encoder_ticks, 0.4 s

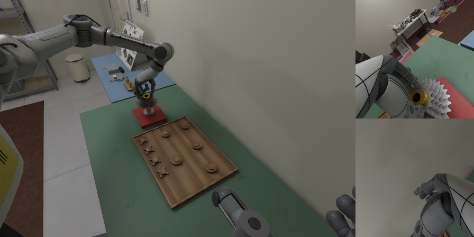R joints 17 97 -18 123 -27 12 -136, 535 -232 508, 14 99 -3, 94 -14 -31, 104, tips 9 -10 133, 25 112 135, 7 113 135, -11 113 131. L joints 49 80 -60 95 106 -108 -149, 462 543 138, 0 -1 -100, 100 9 -1, 31, tips 14 -25 134, 25 -72 136, 6 -73 136, -11 -46 60. Torso joints 768. Base. Camera 428 -276 654, 17 75 -64, 97 -25 -3
2237,3154,1846,3449,1745,2186,499,104,9,-10,133,25,112,135,7,113,135,-11,113,131,2601,2961,1363,3126,3259,821,354,31,14,-25,134,25,-72,136,6,-73,136,-11,-46,60,768,0,0,2048

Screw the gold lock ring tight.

2237,3153,1846,3449,1745,2187,498,104,9,-10,133,25,112,135,7,113,135,-11,113,131,2602,2961,1366,3121,3266,826,378,32,14,-24,134,25,-73,136,5,-73,136,-11,-46,61,768,0,0,2048
